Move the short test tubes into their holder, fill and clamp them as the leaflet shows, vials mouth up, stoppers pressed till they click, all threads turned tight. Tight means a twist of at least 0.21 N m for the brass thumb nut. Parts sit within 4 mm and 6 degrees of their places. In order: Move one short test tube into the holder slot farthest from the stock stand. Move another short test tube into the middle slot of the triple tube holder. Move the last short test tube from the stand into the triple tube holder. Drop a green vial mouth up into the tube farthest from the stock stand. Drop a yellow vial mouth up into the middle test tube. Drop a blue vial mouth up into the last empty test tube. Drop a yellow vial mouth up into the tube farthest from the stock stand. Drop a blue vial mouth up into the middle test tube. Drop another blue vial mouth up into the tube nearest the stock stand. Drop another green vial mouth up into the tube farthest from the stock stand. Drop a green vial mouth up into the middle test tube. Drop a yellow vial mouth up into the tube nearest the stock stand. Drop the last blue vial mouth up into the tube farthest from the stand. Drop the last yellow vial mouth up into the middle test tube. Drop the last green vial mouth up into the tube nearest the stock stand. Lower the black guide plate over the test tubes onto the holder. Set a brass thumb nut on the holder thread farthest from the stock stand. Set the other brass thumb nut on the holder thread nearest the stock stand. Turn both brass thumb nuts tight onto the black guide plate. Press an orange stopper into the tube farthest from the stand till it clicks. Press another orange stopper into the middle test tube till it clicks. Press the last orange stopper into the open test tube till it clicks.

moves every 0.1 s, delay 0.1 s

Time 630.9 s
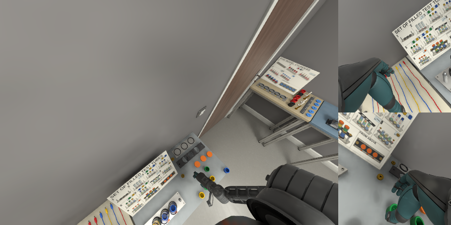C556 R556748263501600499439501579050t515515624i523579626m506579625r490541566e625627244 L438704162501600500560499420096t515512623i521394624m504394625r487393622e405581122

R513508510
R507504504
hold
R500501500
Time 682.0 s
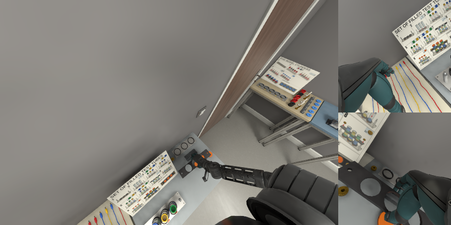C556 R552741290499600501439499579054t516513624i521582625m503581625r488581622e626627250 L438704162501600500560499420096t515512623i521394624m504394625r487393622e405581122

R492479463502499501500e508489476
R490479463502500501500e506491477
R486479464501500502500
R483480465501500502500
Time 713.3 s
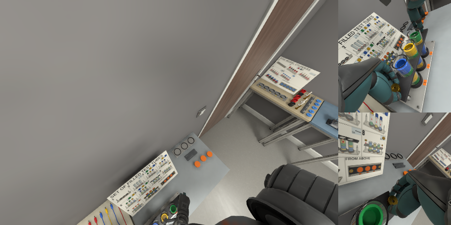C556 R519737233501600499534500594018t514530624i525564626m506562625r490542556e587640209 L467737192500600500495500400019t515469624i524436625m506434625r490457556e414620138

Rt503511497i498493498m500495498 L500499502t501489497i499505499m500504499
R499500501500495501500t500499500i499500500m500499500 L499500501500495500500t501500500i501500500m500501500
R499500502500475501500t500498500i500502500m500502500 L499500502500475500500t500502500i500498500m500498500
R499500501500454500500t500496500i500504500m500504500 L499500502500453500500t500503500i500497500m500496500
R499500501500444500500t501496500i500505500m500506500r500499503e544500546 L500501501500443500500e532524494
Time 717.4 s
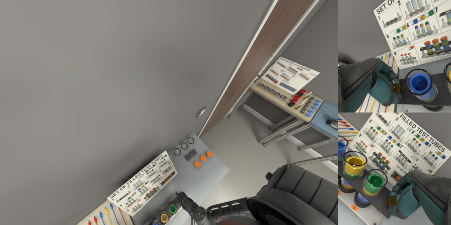C556 R519738233501600499433501574018t513529624i524563626m506561625r490540563e610639240 L467738192500600499586499448020t515471624i524436625m506436625r490460560e434634135

R498500499501560500500i498488496r500500497 L501499500501558499500t501486496r500499497
R498500499501560500500 L501499500500558499500t502484495i498509497m500507497
R498499499500556500500r500501497 L501499500500555499500t502482494i498510497r500499498e469478509
R498499499500535499500 L501499500500535499500t503481494m499508497
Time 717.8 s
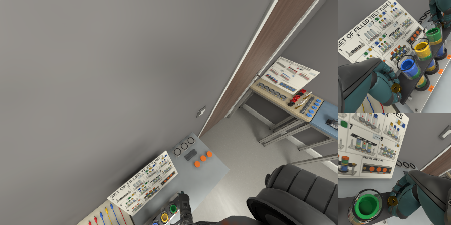C556 R519738233500600499514501599018t513528624i524562626m507561625r490540559e595640216 L467738192500600500516500401019t515470624i524436625m506436625r490458557e418624136

R498499499500513499500 L501499500t502484495i498509497m500507497r500499499
Rt506521493r500501498 Lt501486496i499508497m500505498r500499499
Lt502484495i499509497m500506497
Rt504516495i499491497m499492496r500501499 Lt501487496i499507498m500505498
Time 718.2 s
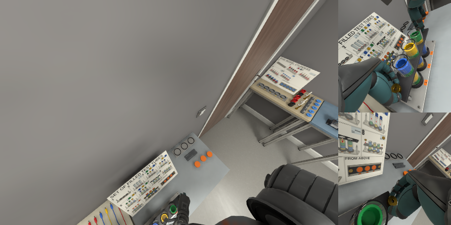C556 R519737233501600499534500594018t514529624i524563626m507561625r490542557e587640209 L466737192500600500495500400019t515470624i524436625m506436625r490457556e413620138

R497500501t501505499i500497499m500497499r500500501 Lt501496499i499502499m500502499
R497500501500495501500t499498500i500501500m500501500r500499501 L501500500500494500500t500501500i499499500m500499500r500501501
R497500501500475501500t499497500i499503500m500503500r500499501e522502519 L500500501500475500500t500503500i500497500m500497500
R497500501500454501500t500495500i499504500m500505500 L500500501500454500500i500498500
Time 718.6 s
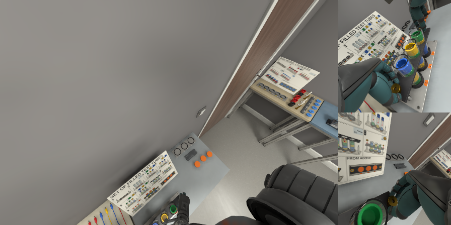C556 R519737233500600499527501596022t514527624i524564626m507563626r490542557e587640210 L467738192500600500502500400022t514472624i524435625m506435625r490457556e414620138

R500500501500444500500t500496500 L501500501500443500500m500499500
R501500499500442500500t500498500i500502500 L500500500500440500500e536526496
R500500500500442501500t500501500i500502500m500502500r500499503 L499500499500440500500i500499500r500501502
R500499501500442501500t501506501i500493500m500495500r500499509e527495565 L499500499499441501500t501496501i500504501m501504501r500502510
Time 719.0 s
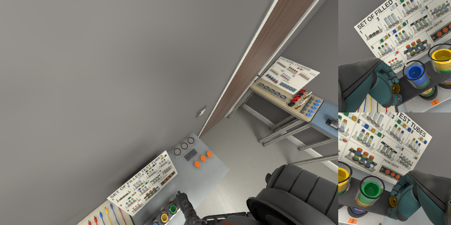C556 R519738233501600500449501586029t514523624i523568626m507567625r490541557e604640227 L467737193501600500574499432026t514474624i524433625m506433625r490458556e426629135

R500499501499442500500i500494500 L499501499499441501500t501501501
R500500501499446500500t501505500i500493500m500498500 L499501499499444501500i500505500m500504500e539520505
R501500500499465501500i500497499m500499499 L500501497499463501500i500507499m500499499
R501500500499486501500t500511497i499494498m500496498r500500499 L501500497499485500500i500505499
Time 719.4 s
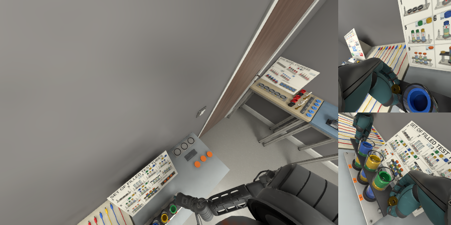C556 R519738233501600500403501524022t516527625i524563626m507564626r490540566e612638254 L467738193501600500600499505024t515475625i524437626m506434626r490460566e442638135

R500500499499497500500t500519494i498490496m499491496r500500497 L501500496499496500500t500490498i499505499m500506498r500500499
R500500500500503500500t501523493i498487496m499489496 L501500497499502500500t501481495i498508497m499510497r500500497
R499500500500523500500t501522493r500500497e501503470 L501500498499522500500t502476492i497511495m499512496
R499500500500546500500r500500497 L501500498499545500500t502478493i497512496r500500497
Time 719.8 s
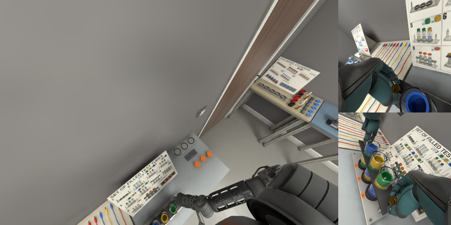C556 R520738233500600500403500523019t516529625i524563626m506563625r490540563e612637258 L467737193501600500600499506019t515472624i525439626m506436625r490460564e444639136

R499500500500557500500e489505430 L500500498500557500500t501480494r500500497e460480497
R500499501500559500500r500500497 L500500498500559500500i498512496
R500499501501559500500 L500500499500559500500r500500497
R500500501501560499500r500501497 L500500499500559500500e461474504
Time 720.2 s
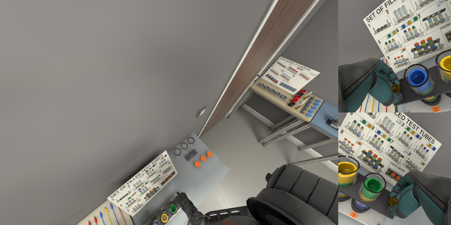C556 R519738233500600499451501587019t514529625i524562626m506563625r490540560e608639232 L467738193500600499573499431018t516471624i524439626m505437625r490460561e430632135

R500500501501559499500 L500500499500559500500r500499497
R501499501500555499500t502517495i499492497m500492497e454502467 L499500499500555499500t499485495i498508497m500508497
R501499500500534500500t501506499i500497499m500497499r500499501 L499500499500535499500t500495499i499503499m500502499r500500501
R500500500500508500500t500499500i500501500m500501500 L499500499500509499500t500501500i500499500m500499500
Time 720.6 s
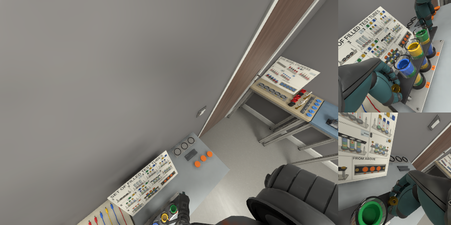C556 R519738233500600499530501595019t514529625i524562626m506564625r490541557e589640211 L467738193500600500501500400019t517471624i525439626m505437625r490459558e416622137

R501500500500477499500t501497500i500504500m500503500 L500500500500477500500t499503500i500497500m500497500
R500500500500454499500t500496500i499505500m500505500e539502534 L500500500500454500500t499504500i500496500m500496500e523518494
R502500500500444500500 L501501500500444500500
R500500500500441501500m500502500 L499500501500442500500t500501500
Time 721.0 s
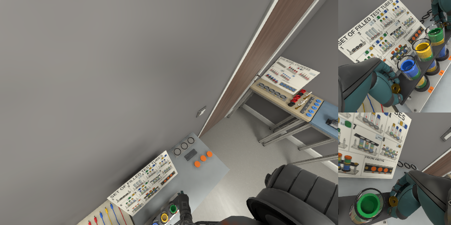C556 R519738233501600499490501600027t514525625i524566626m506568625r490540559e595641217 L467738192501600500539499408027t516475624i525434626m505433625r490459560e419624136

R499499499500441501500t501500500i500502500r500500504 L499500500500441501500i500497500r500500502e538525498
R500500499499441500500t501508500i500494500m500495500r500500508e527495565 L500500500500441501500t499494500i499506500m501504500r500500506
R500500500499441500500 L499500501499441501500
R500499501499445501500t501507500i500494500m500495500e506493571 L499501499499445500500t499494500m501504500
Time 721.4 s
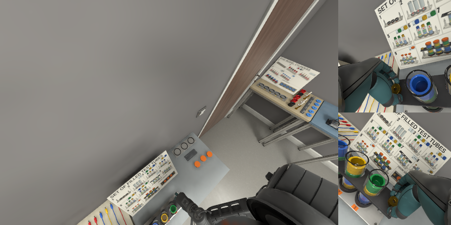C556 R519738233502600500418501558024t515527625i524565626m506566626r490540564e609639241 L467738193501600500595499470024t516473625i524436626m506434625r490460564e434634135

R501499501499464501500t500503499i500497499m500499499 L500501499499465500500t500500499i500501499
R500500501499485501500t500511497i499494498m500495498r500500499 L500500498499486501500t501492498i499506498m500504499
Rt499519494i498490497m500493497r500500497 Lt502484495i498509497m499508497r500500497
R500499500500502500500t500521493i498489497m500492497 L501500499500503500500t502477493i498512497m499510496
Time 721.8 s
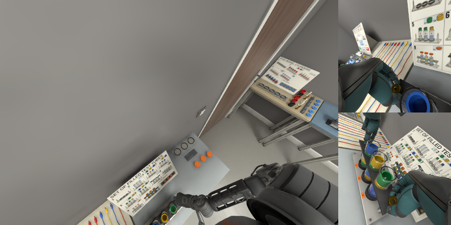C556 R520738233501600500402501518020t516529625i524563626m506564625r490540566e611637260 L467738193501600500599499512021t515472624i524438626m507435625r490459566e445639136

R499499500500523500500r500500497 L500500499500524500500i498512496r500500497
R499500500500546500500t499521493i498488496m499491497r500500497e500505440 L500500499500546500500r500500497e467486498
R499499500500557500500t500523492m499490496r500500497 L500500499500557500500i497512496
R499499501501559500500r500500497 L500500500500560500500r500500497
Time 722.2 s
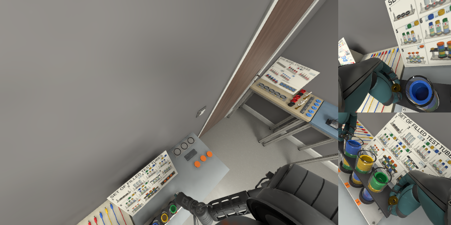C556 R519738233501600499419501558019t514530625i524562626m506564625r490540562e611638247 L467738193500600500595499469018t516470624i525438626m506436625r490459561e438637135

R499499501501559500500t503523492r500501497e469505438 L500500500500560500500e459475501
R500499501501559500500 L500500500500560500500r500499497
R500499501501559500500r500501497 L500500500500560500500
R500499501500555499500 L500499500500556499500e468476509
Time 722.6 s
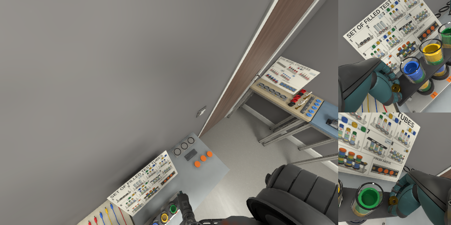C556 R519738233500600499493501600019t514529625i524562626m506564625r490541558e599640221 L467738193500600499538500407018t516470624i524438626m506436625r490459558e422627136

R500499500500534499500 L500499499500536499500t500479493r500499498
R500499500500512499500r500501499
R501499500500502500500 L500500500500503500500
L500500500
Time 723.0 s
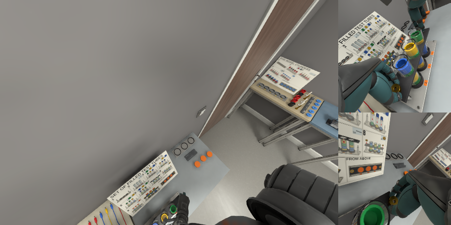C556 R519738233500600499534500594019t514530625i524562626m506564625r490542556e586640209 L467738192500600500497500400018t516470624i524438626m506436625r490458556e414621138

hold
Rt502518494i499492497m500493497r500501500 Lt500485495i499510497m500507497r500499500
R500499500500499500500t501506498i499497499m500497499r500501500 Lt500495499i500503499m500502499r500499500
R500499500500495500500t500499500i500501500m500501500r500499500 L500500500500495500500t500501500i500499500m500499500r500501500
R500499500500475500500t500497500i500503500m500503500r500499500 L500500500500476500500t500503500i499497500m500497500r500501500
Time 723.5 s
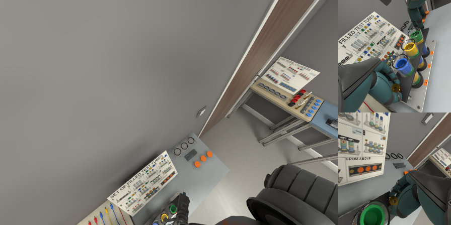C556 R519738233500600500534500594020t514529625i524562625m506564625r490543556e586640210 L467738192500600500496500400019t516471624i524438626m506436625r490457556e414621138

R500499500500454500500t500496500i500505500m500505500e540501534 L500500501500455500500t500504500i499496500m500496500
R502500500500444500500 L501500501500444500500
R500500501500442500500m500501500 L500500501500442500500t500501500m500499500e535525497
R500500499500442500500i500502500r500499504 L500500499500442500500i500497500r500501502
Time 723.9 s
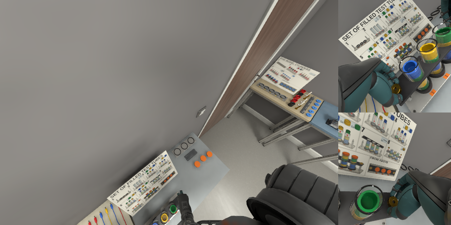C556 R519738233501600500479500598028t514525625i524567626m506569625r490542556e600640221 L467738193501600500550499413028t516475624i523433626m506431625r490458556e422627135

R500500500499441501500t501507500i500494500m500495500r500498510e528495564 L500500500500442501500t499494500i500507499m501505500r500502510
R500500500499441501500i500494500 L500501500499442501500r500502510
R500500501499445500500i500494500m500495500e506494571 L500501501499445501500t499495500m500505500e537520506
R500500500499465500500t500501499i499499499m500495500 L500500500499465500500t501500500i500500499
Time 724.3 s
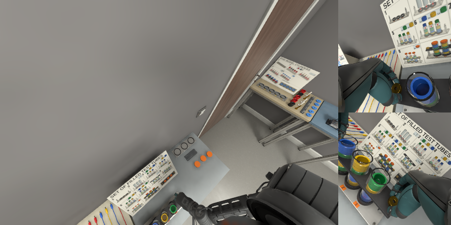C556 R519738233501600500412501548022t515528625i524565626m506566625r490540564e611638247 L467738192501600500598499480022t514473625i524436626m507435625r490460564e439636135

R500500501499486501500t500509497i499495498m500496498 L500500499499486500500t502491497i499504498m499504498
R500500499499496501500t499518494i498491497m500495497r500500497 Lt502483495i499508498m500508497r500500497
R500500499499502500500t500525492i498488497m500492496 L501500500500503501500t502476492i498512497m500510496
R499499499500523500500t500523493r500500497e502503469 L500500500500524500500t501478493r500500497
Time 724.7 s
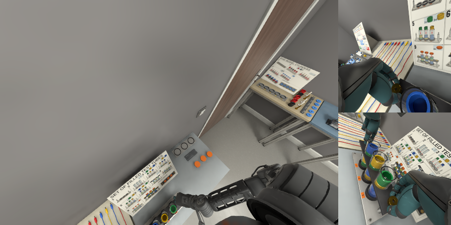C556 R520738233500600500402500518020t516529624i524564625m506564625r490540565e611637259 L467738193501600499599499512020t515471624i524437625m506436625r490460565e445640136

R499499500500546500500r500500497 L500500501500546500500r500500497
R499500500500557500500m500491496e490505429 L500499500501557500500
R499499501500559500500t503522493m500490496r500500497 L500500500501559500500m499510496r500500497
R499499501501560500500 L500500501500559499500e458475502
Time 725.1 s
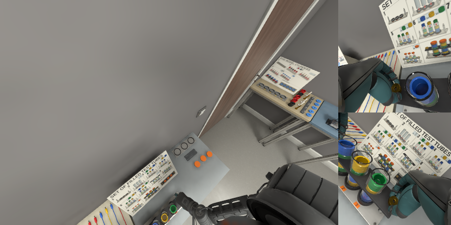C556 R519738233500600499425501566019t513530624i524562626m506565625r490540561e610639239 L467738192500600499591500459019t515471624i524437626m506436625r490460561e434634135

R500499501501560499500t504522493r500501497 L501499501500560499500r500499497
R500499501501560499500e453502452 L501499501500560500500
R500499501501555499500t503517495i499492497m499492497 L501499500500556500500t500484495i499508497m500507497
R500499500501534499500t501506499i500497499m500497499r500499501 L501499500500535499500t500495499i500503499m500503499r500501501
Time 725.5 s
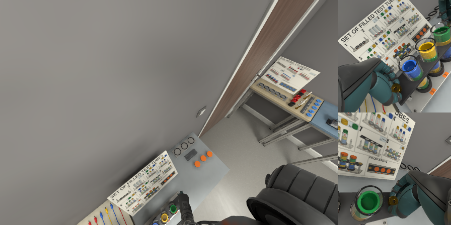C556 R519738233500600499504501600019t514529624i524562626m507564625r490541558e594640215 L467738193499600499527500404019t515471624i524437626m506436625r490459558e418624137

R500499500500508500500t500499500i500501500m500501500e493503503 L501500500500509499500t500501500i500499500m500499500
R500500500500479500500t500497500i499503500m500503500e520506526 L501500501500479499500t500503500i499497500m500497500e508507498
R500500501500457500500t500496500i499504500m500504500 L501500501500456499500t500504500i499496500m500496500
R502500500500446499500i500504500 L501500501500445500500
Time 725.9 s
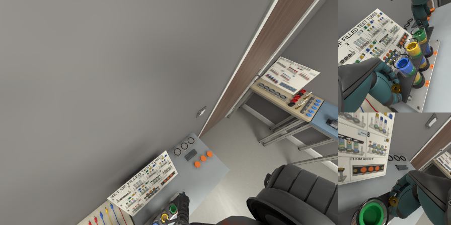C556 R518738233500600500520500598023t513527625i524564626m506566625r490540559e590641215 L466738193500600499510499401023t515473625i524435626m506434626r490460559e416622137

R501500500500442500500t500498500m500501500 L501500500500443500500t500501500i500498500m500499500r500500501e535525496
R500500500499441500500i500502500m500499500r500500502 L500500500500442501500r500500504
R500500500499441500500t502507500i500494500m500495500r500500508 L499500501500441501500t500494500i501505500m501505500r500500507
R500500499499441501500m500495500r500500507 L500500500499441500500e540523503
